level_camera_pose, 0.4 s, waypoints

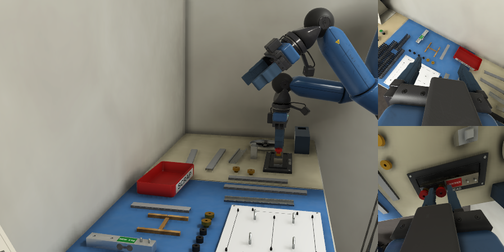R 332 417 1613, 0 100 0, 28 0 96, 31. L 166 135 1173, -75 66 -10, -13 0 99, 94. Base. Camera 497, 0 21 98, 100 0 0
R583604653500600500528500596031 L541534543425566490487500599094 B500500500

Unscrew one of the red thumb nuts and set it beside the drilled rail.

R583604653500600500594500534031
